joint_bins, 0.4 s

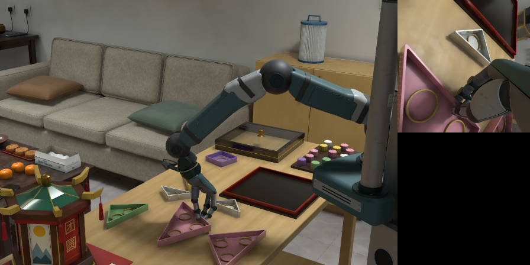R joints -53 60 74 72 139, 367 422 28, -28 28 -92, -8 -96 -27, 0, tips 15 41 125, 22 54 125, 4 54 125. Torso joints 618. Base. Camera -934 1204 834, 81 -48 -33, -51 -86 1

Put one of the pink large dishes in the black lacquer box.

125 92 148 136 98 2 128 128 128 128 128 128 128 128 128 128 128 128 128
